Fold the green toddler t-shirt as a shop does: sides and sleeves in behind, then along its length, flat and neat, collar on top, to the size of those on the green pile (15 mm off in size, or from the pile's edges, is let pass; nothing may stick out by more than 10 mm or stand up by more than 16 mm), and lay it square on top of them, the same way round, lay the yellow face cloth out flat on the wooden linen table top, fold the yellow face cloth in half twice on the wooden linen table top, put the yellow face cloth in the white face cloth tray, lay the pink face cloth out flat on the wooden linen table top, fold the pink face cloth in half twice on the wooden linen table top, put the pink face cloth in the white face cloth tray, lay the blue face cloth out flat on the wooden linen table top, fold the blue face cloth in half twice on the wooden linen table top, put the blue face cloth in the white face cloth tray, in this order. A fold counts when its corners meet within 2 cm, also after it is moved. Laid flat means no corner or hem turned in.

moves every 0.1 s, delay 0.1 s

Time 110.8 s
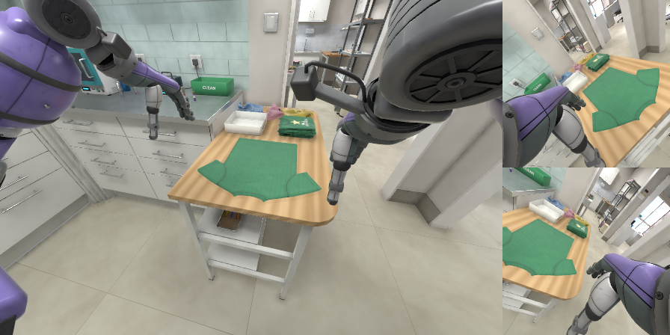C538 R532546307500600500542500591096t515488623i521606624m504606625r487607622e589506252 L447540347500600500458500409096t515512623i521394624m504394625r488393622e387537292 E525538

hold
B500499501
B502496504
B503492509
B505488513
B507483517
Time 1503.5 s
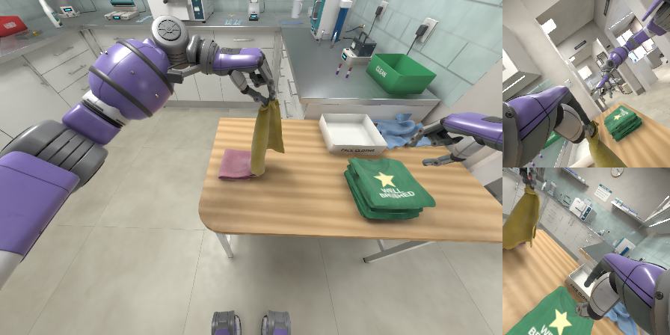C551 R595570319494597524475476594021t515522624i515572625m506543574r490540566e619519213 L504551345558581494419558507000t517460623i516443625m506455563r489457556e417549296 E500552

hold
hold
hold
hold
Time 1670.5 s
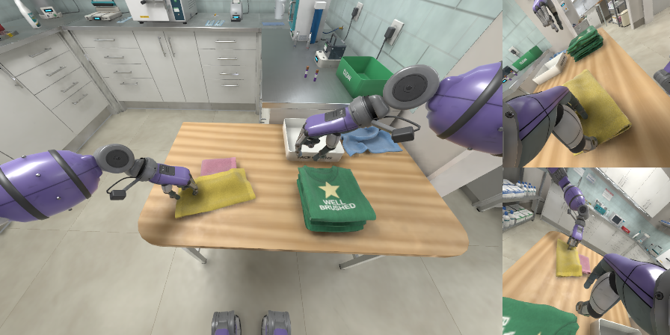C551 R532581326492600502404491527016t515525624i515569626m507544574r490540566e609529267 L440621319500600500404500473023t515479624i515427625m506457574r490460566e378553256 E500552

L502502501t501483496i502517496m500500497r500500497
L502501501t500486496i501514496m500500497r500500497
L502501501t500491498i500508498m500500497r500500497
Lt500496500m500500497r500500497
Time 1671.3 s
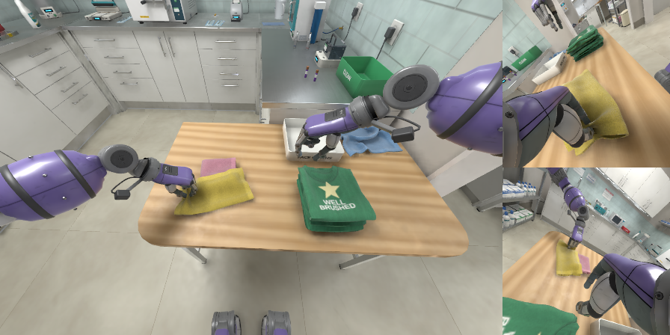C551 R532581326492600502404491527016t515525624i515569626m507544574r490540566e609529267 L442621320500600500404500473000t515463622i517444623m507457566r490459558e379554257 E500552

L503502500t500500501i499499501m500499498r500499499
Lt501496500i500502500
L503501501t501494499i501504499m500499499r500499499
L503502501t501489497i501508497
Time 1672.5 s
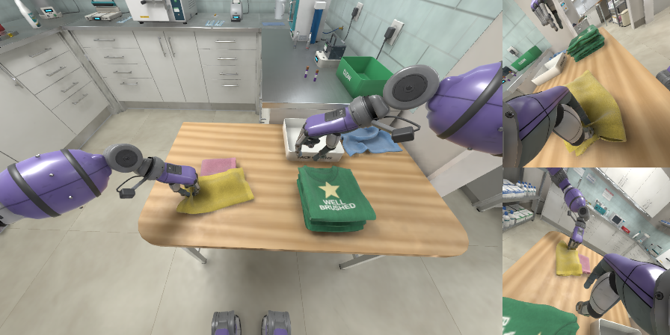C551 R532581326492600502404491527016t515525624i515569626m507544574r490540566e609529267 L444621320500600500404500473000t515463623i517445624m507455563r490457556e380555258 E500552

hold
hold
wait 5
L500499500
L501498500
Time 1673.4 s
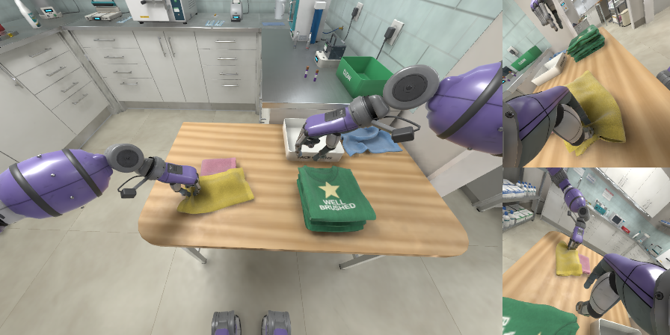C551 R532581326492600502404491527016t515525624i515569626m507544574r490540566e609529267 L445621320500600500404500473000t515463623i517445624m507455563r490457556e380555258 E500552

L501497500t502487496
L501497500
L500495500
L500495500i502512496
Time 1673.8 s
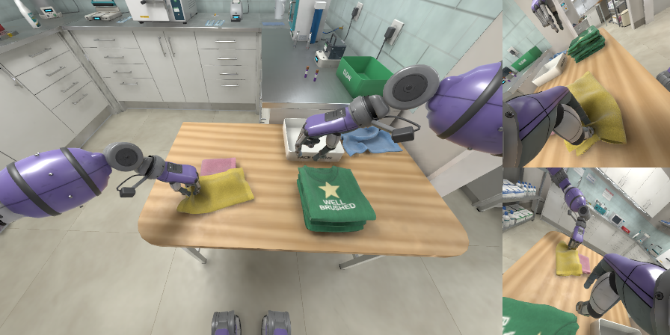C551 R532581326492600502404491527016t515525624i515569626m507544574r490540566e609529267 L445620320500600500404500473000t515462623i517445624m507455563r490457556e380554258 E500552

L500494500t501487495
L501493500
L501491501i502513495
L502491501
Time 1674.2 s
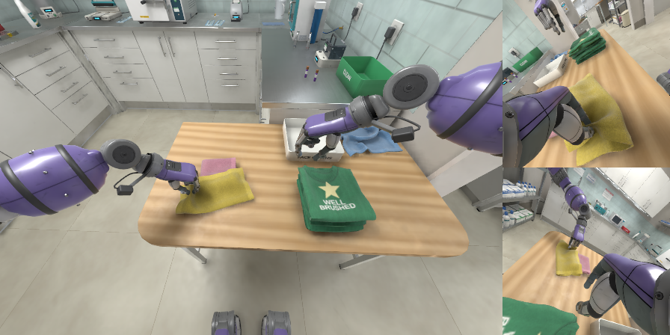C551 R532581326492600502404491527016t515525624i515569626m507544574r490540566e609529267 L445617320500600500404500473000t515462623i517445624m507455563r490457556e380553258 E500552

L502492500t501486495
L502493500
L501495500
hold
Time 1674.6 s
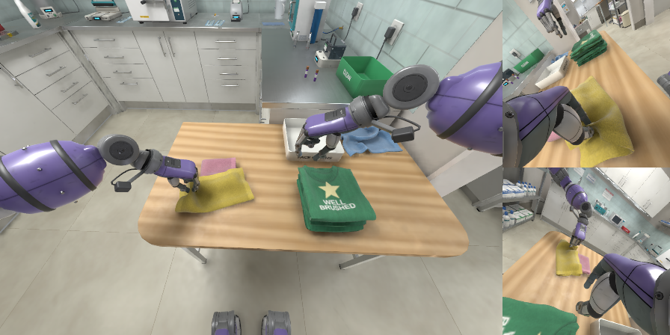C551 R532581326492600502404491527016t515525624i515569626m507544574r490540566e609529267 L446614321500600500404500473000t516462623i517445624m507455563r490457556e379552259 E500552

hold
hold
L499504500t502476490i503521490
L499507500t504468483i505530483
L499509500t504467483i505530482
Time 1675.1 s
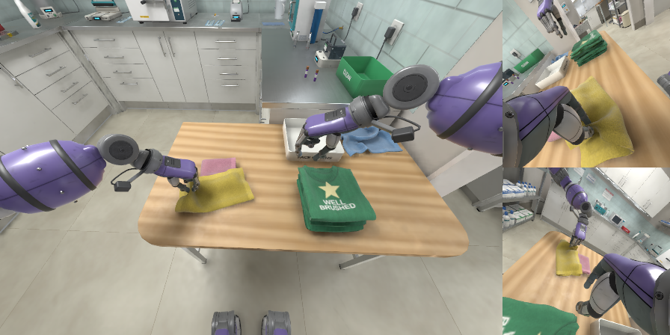C551 R532581326492600502404491527016t515525624i515569626m507544574r490540566e609529267 L446615321500600500404500473000t516462623i518445624m507455563r490457556e379552258 E500552

L499508500i505531482
L499508499501501501500
L498508499t504467483
L498509499t504467482
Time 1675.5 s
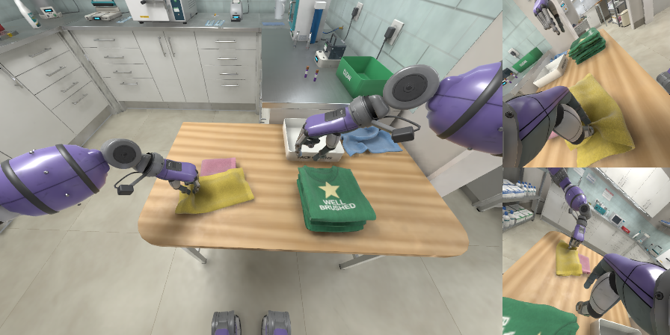C551 R532581326492600502404491527016t515525624i515569626m507544574r490540566e609529267 L445618320500600501404500474000t516461623i517445624m507455563r490457556e380554258 E500552

L498508500t504469485i506529484
L499505500t503476489i504524489m500499499
L498502499t503478491i504521491
L498501499t502484494i503516494m500500502r500501502
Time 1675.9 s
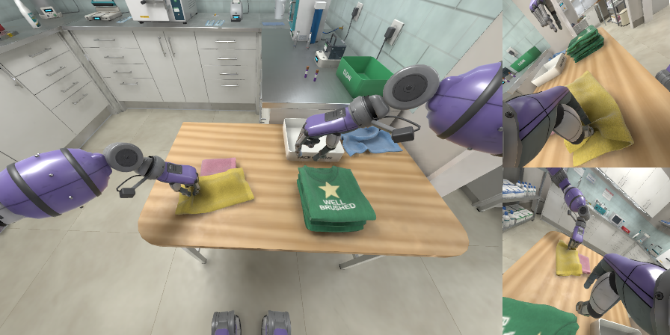C551 R532581326492600502404491527016t515525624i515569626m507544574r490540566e609529267 L445620320499600500404500473000t515462623i516445624m507455563r490457556e380555258 E500552

L497500499t501495498i501504498m500502507r500501505
L497500500t500504501i499495501m500502510r500504507
L497501499m500501505r500502507
L498501499t499507501i498492501m500500502r500501505
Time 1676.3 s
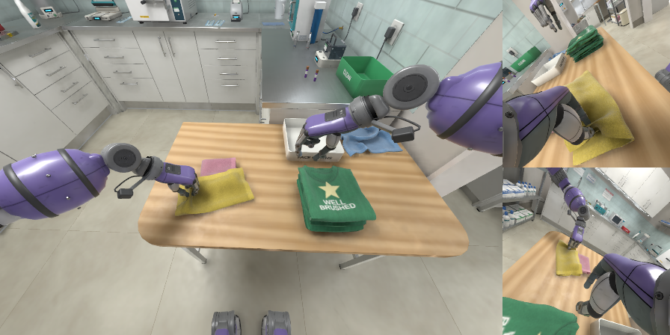C551 R532581326492600502404491527016t515525624i515569626m507544574r490540566e609529267 L443621320499600501404500474000t515464624i516442625m507457571r490460563e380554257 E500552

L498500499t500506500m499500502
L498500500t500509500i499491500
L497501500t500506500i499494500m500500502
L497501500t500505500i499491500m500500502
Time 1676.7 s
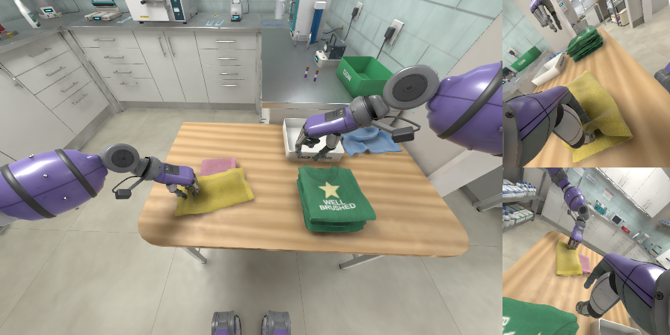C551 R532581326492600502404491527016t515525624i515569626m507544574r490540566e609529267 L443621320499600501404500473011t515472624i515436625m506457573r490460566e379554257 E500552

L498500499t500502500i499492500
L498500499t500502500i499492500
L498501499t501503500i500493500
L497501499t500503500i500494500
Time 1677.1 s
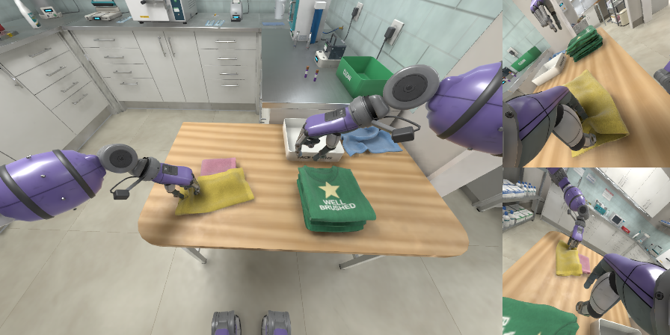C551 R532581326492600502404491527016t515525624i515569626m507544574r490540566e609529267 L442621319499600501404500474018t515475624i514427625m506457575r490460566e379554256 E500552

Lt500504500i500494500
L498500499i500496500
L498500500t500504500i500496500
L497500500
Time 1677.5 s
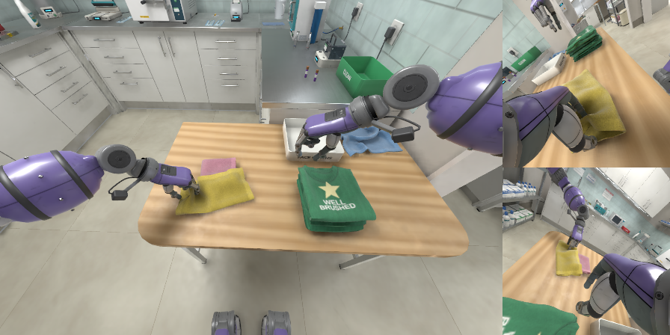C551 R532581326492600502404491527016t515525624i515569626m507544574r490540566e609529267 L441621319499600501404500473025t515479624i515422625m506457575r490460566e379553256 E500552

L497500499t500504500i500497500
L497496499
L498492499t500504500i501497500
L498489500i501499500
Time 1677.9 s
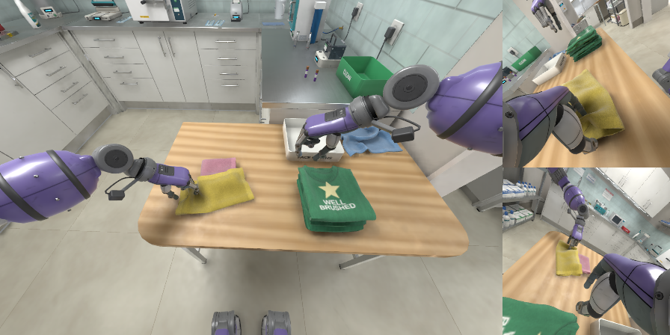C551 R532581326492600502404491527016t515525624i515569626m507544574r490540566e609529267 L439620319499600501404500473030t515483624i515419625m506457575r490460566e378553255 E500552

L498490500t500504500
L501493500i500502500
L504497499t500503500i499500500
L506498499
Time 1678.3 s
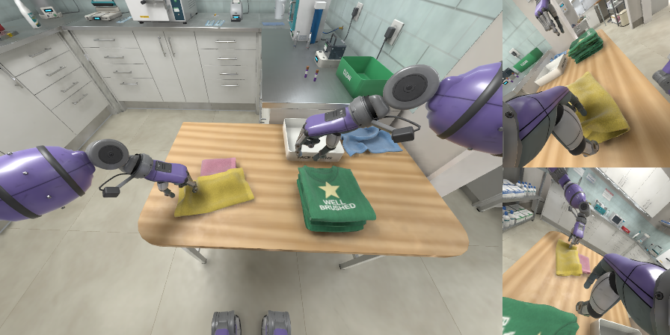C551 R532581326492600502404491527016t515525624i515569626m507544574r490540566e609529267 L439616319499600501404500473034t515487624i515418625m506457575r490460566e377551255 E500552

L507499499t501503500i500498500
L507499499
L507499498t500502500i500498500
L506498499t500502500i500498500
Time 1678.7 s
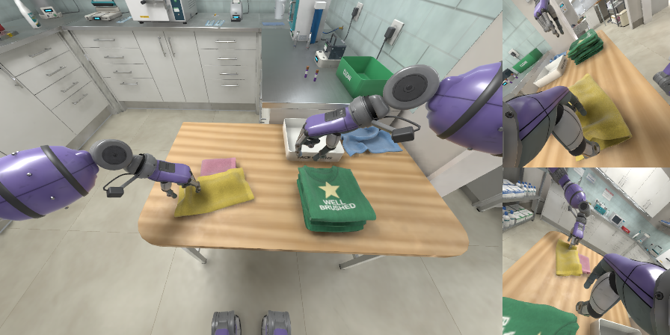C551 R532581326492600502404491527016t515525624i515569626m507544574r490540566e609529267 L442616318499600501404500473038t515490624i515417625m506457575r490460566e378552255 E500552

L506499499t500502500
hold
hold
L500500500
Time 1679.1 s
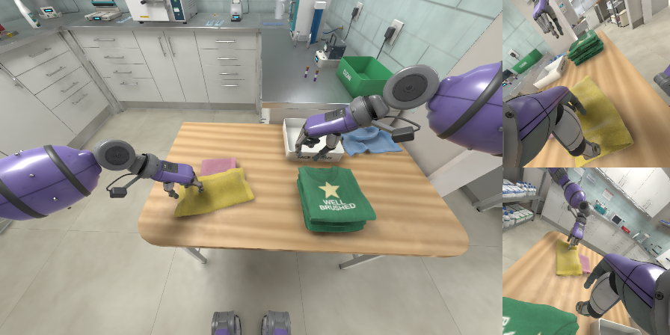C551 R532581326492600502404491527016t515525624i515569626m507544574r490540566e609529267 L444615318499600501404500473041t515492624i515415625m506457575r490460566e378552256 E500552

hold
Li500499500
L500501501500504500500
L500503503499509500500t500501500
L499503504499512500500
L499503504500512501500t500501500i500499500
L499504503500511501500e506501511
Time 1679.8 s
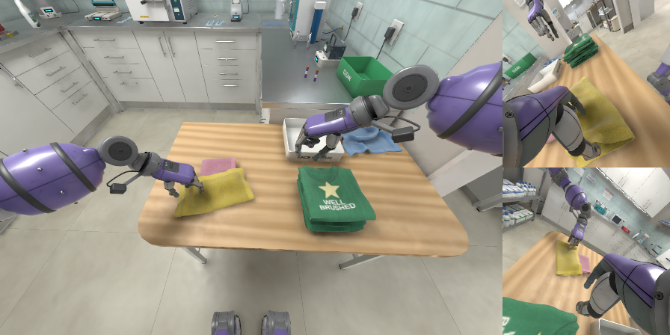C551 R532581326492600502404491527016t515525624i515569626m507544574r490540566e609529267 L444616319499600500401499483042t515492624i515414625m506457575r490460566e380554258 E500552

L499504503500511501500
L500504503499508503500
L502505502499504507500
L503505501500501509500
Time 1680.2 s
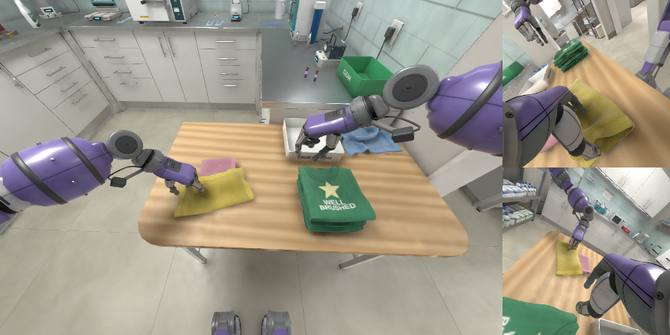C551 R532581326492600502404491527016t515525624i515569626m507544574r490540566e609529267 L443618320497600500400497498043t515493624i515414625m506457575r490460566e382554262 E500552

L502504500500501508500t500498500i500502500
L502503500500502505500t500499500i500503500m500500499
L502502500500503502500t500498500i500504500
L502501501500503501500
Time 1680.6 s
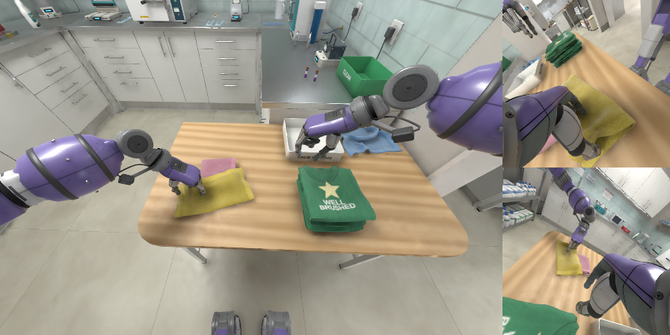C551 R532581326492600502404491527016t515525624i515569626m507544574r490540566e609529267 L444619320487599500401487500041t515492624i515415625m506457574r490460566e384555266 E500552

L502500501500503500500r500500499
L503501501500503500500t499496500i500504501m500500501r500500501
L503501501500503500500i500505501
L503501501500503500500t500496500i500504500r500500501
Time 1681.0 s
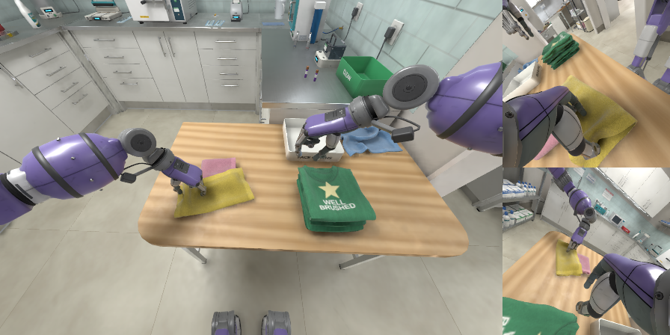C551 R532581326492600502404491527016t515525624i515569626m507544574r490540566e609529267 L445620321487599500401487505036t515489624i515419625m506457574r490460566e386556267 E500552

L502501500500503500500t500496500i500504500
L502501500500503500500
L502501501500504500500t500496500i500504500
L503501501500504500500t500496500
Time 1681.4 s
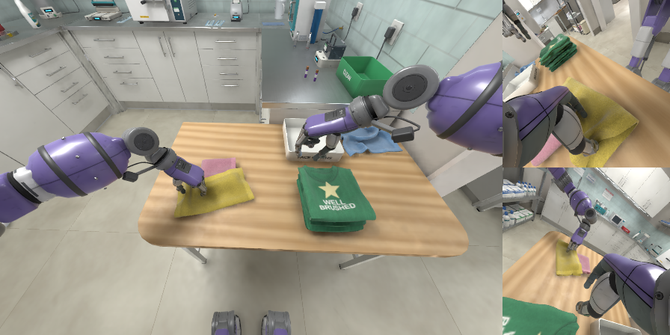C551 R532581326492600502404491527016t515525624i515569626m507544574r490540566e609529267 L446620321487599501401487509030t515485624i515423626m506457575r490460567e387556268 E500552

L502501501500503499500t500496500i500503500
L501501500500501497500t500499500m500500499r500500499
L499502500500500495500i500502500
L498502500499500494500t500499500i500502500m500500498r500500498
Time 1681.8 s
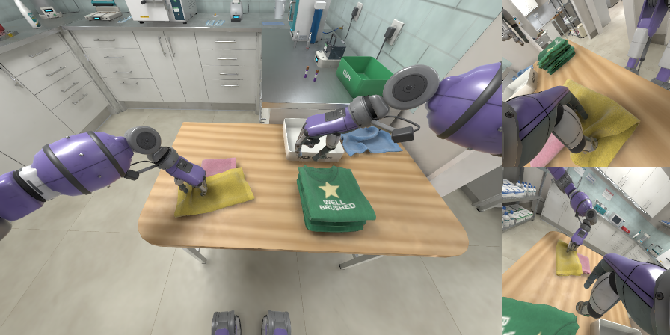C551 R532581326492600502404491527016t515525624i515569626m507544574r490540566e609529267 L447620321489599501401489513025t515481624i515427625m506457574r490460566e387556268 E500552

L498502501499500493500
L498502500499500493500i500502500
L498502500499499494500
Li500501500
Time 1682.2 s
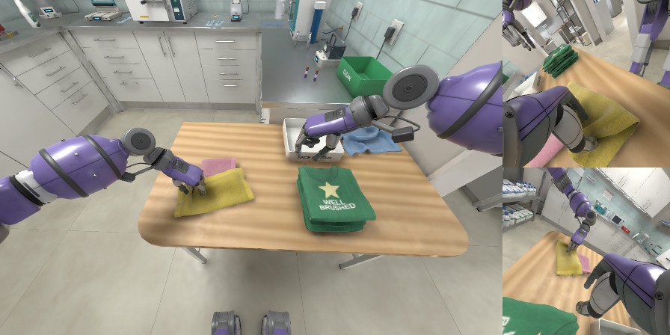C551 R532581326492600502404491527016t515525624i515569626m507544574r490540566e609529267 L447620321498600500401498513024t515481624i515428625m506457572r490460564e386558267 E500552

L498501499500498499500t500501500i500498500m500500501r500500501
L498501499500497500500t500503500i500496500m500500502r500500502
L498501499500497500500t500502500i500497500
L498501499500497500500t501504500i500495500
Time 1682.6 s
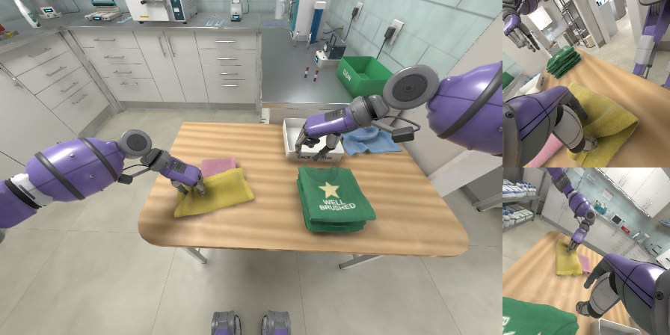C551 R532581326492600502404491527016t515525624i515569626m507544574r490540566e609529267 L446621321502600500401502510025t515481624i515426626m506457573r490460565e386558265 E500552

L498501500
L498501500500498500500t501506500i500493500
L498500499500497500500t500502500i500495500
L498500499500497500500t500503500i500493500
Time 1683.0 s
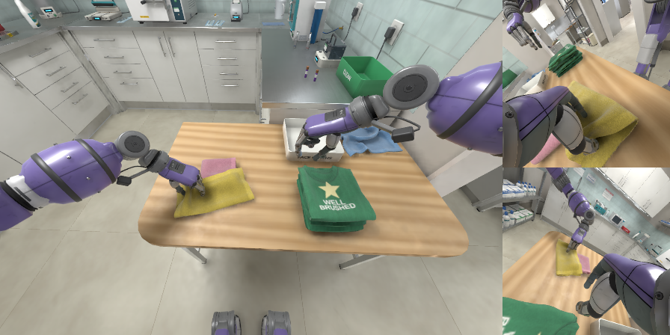C551 R532581326492600502404491527016t515525624i515569626m507544574r490540566e609529267 L445621321502600500400502506033t515486624i515420625m506457574r490460566e385557264 E500552

L498500499500497500500
L498501500500497500500t499503500i500494499
L498500500500498501500t500503500
L500499499500498504500
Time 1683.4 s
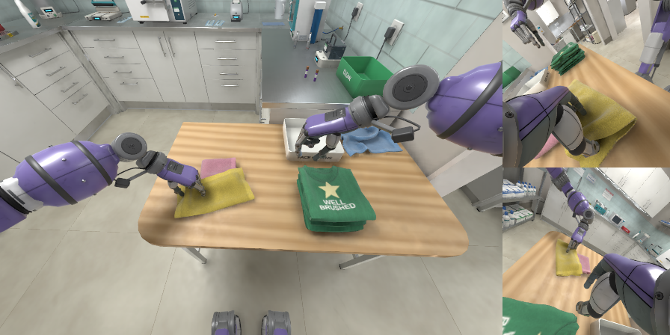C551 R532581326492600502404491527016t515525624i515569626m507544574r490540566e609529267 L444621320502600500400502502037t515488624i515415625m506457574r490460566e384557263 E500552

L501498499500498506500t500502500i500497500
L501497500500498508500i500498501
L501497500500498508500t500501500
L502497500500499508500t500501500i500500501
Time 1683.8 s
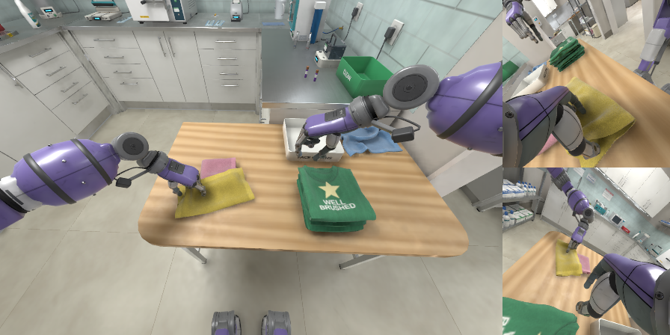C551 R532581326492600502404491527016t515525624i515569626m507544574r490540566e609529267 L444620320494600500400494500041t515491624i515412625m506457574r490460566e384556263 E500552

L501497499500499508500i500501500
hold
L500499500500499502500i500502500
hold
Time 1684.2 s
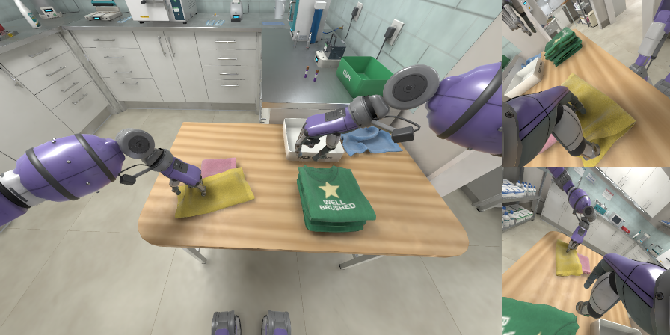C551 R532581326492600502404491527016t515525624i515569626m507544574r490540566e609529267 L444619320484599500401484498042t515491624i515413625m506457574r490460566e384555265 E500552

Li500502500
Li500502500
hold
L500501499500496499500
L500501498500491499500
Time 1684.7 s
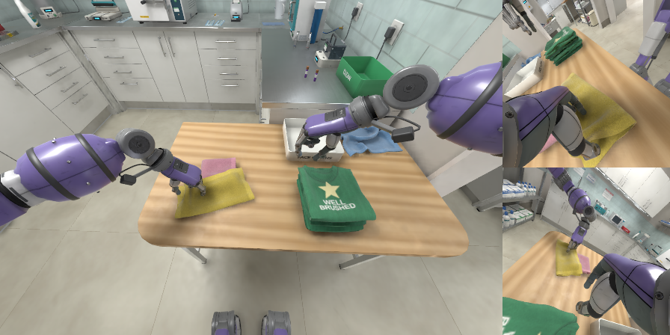C551 R532581326492600502404491527016t515525624i515569626m507544574r490540566e609529267 L444619320485599500401485497041t515491624i515415626m506457574r490460566e384555265 E500552

L499500497500489498500e493495492
L500500497500489498500
L500500497501489498500
L500501497501490497500
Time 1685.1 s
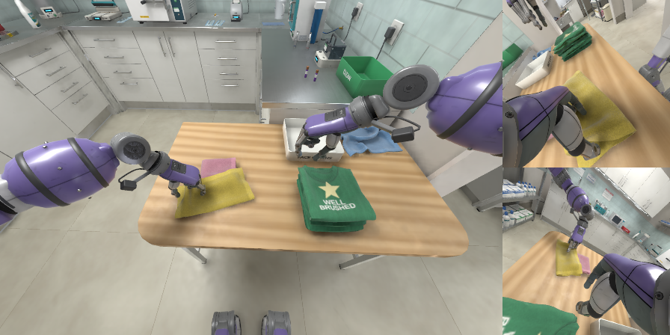C551 R532581326492600502404491527016t515525624i515569626m507544574r490540566e609529267 L444619319487599497402487482041t515491624i515415626m506457574r490460566e382554263 E500552

L499501498501493495500t500499500i500501500m500500499r500500499
L499503499501497494500m500499500r500500499
L499504500502500494500m500500499
L498504500502500493500m500500501r500500501
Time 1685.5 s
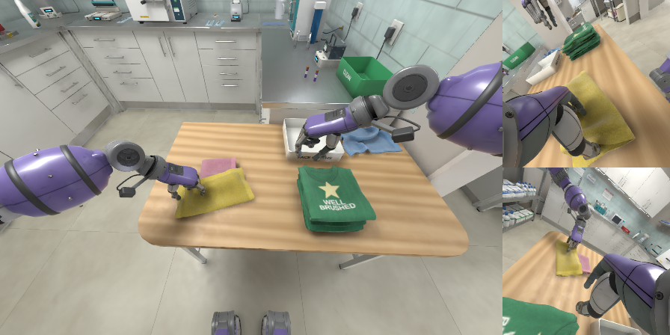C551 R532581326492600502404491527016t515525624i515569626m507544574r490540566e609529267 L444620318495600499403495475040t515491624i515416626m506456574r490460565e380554258 E500552

L498503499502500493500r500500501
L499503499501500493500
L500502500501500496500
hold
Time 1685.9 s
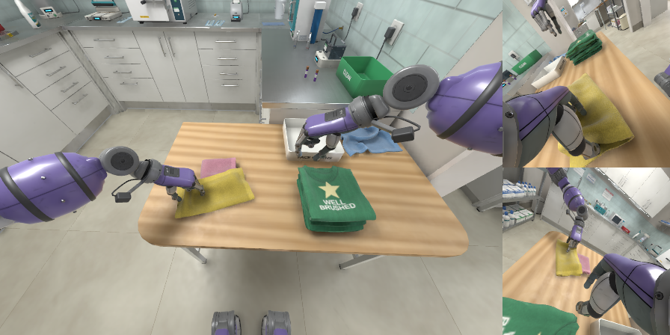C551 R533581326492600502404491527016t515525624i515569626m507544574r490540566e609529267 L444621318504600501403504474039t515491624i515416626m506457575r490460566e379554256 E500552

hold
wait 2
L500502500t500499500
hold
hold
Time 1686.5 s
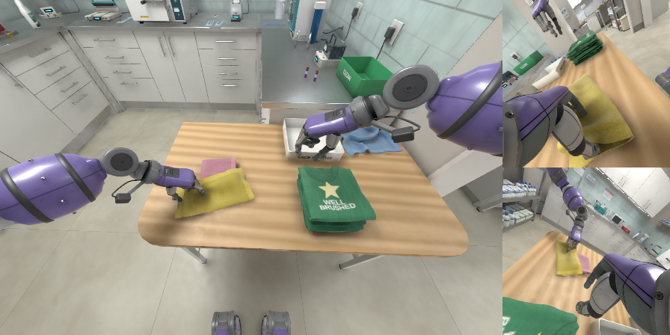C551 R532581326492600502404491527016t515525624i515569626m507544574r490540566e609529267 L444621318504600501403504474039t515490624i515416626m506457575r490460566e379554256 E500552

hold
L500502500
Lt500497500i500503500
L501502500t500490499i500510499m500500498r500500498
L502502501t501484499i501516499m500500497r500500497
L502502501t501482498i502518498m500500497r500500497
L502501500t501485498i502515498m500500497r500500497
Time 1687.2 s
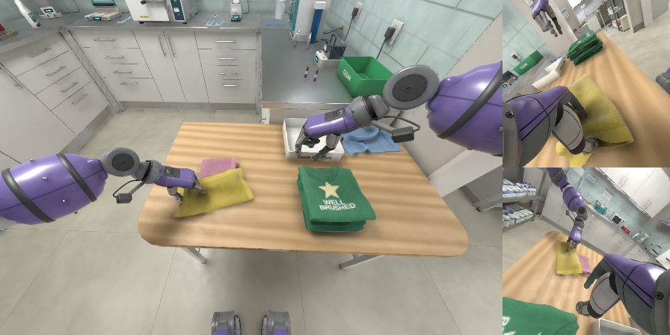C551 R532581326492600502404491527016t515525624i515569626m507544574r490540566e609529267 L445621318504600501403504474023t515480624i515427625m506457572r490460564e379554256 E500552

L502502500t500492499i500508499m500500497r500500497
L502502500t500498500i500502500r500500498
L502501501t499506501i499495501m500500501r500500501
L502501501t499510502i499490502m500500502r500500504
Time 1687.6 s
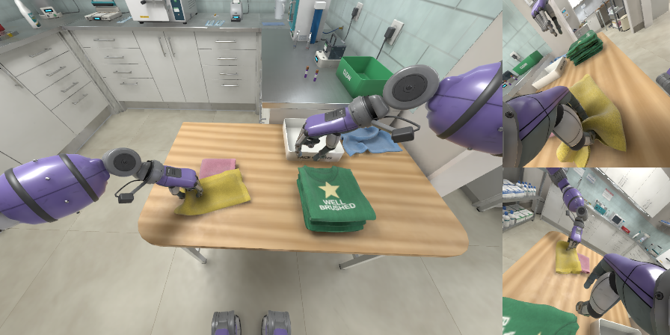C551 R532581326492600502404491527016t515525624i515569626m507544574r490540566e609529267 L446621318504600501403504474009t516470623i516437624m506457569r490460561e379555256 E500552

L502501501t499511502i498489502m500499504r500500505
L502501500t500507501m500500502
L503502500i499494501m500500502
Lt500501500i499498500m500500502
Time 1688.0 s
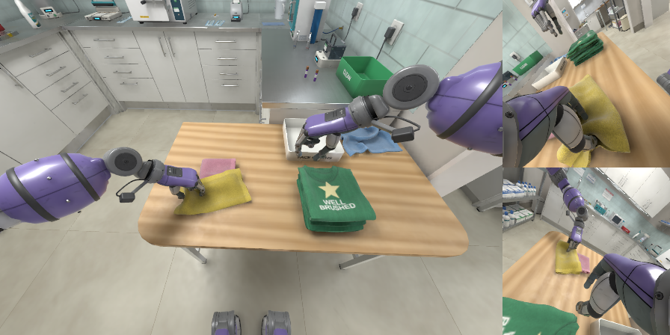C551 R532581326492600502404491527016t515525624i515569626m507544574r490540566e609529267 L446621319504600501403504474023t515480624i515428625m506456573r490460566e380555257 E500552

L503502501t501499500
Lt500496500i500502500
L503502501t501489499i501509499m500500498r500500498
Lt501483497i502515497m500500497r500500497
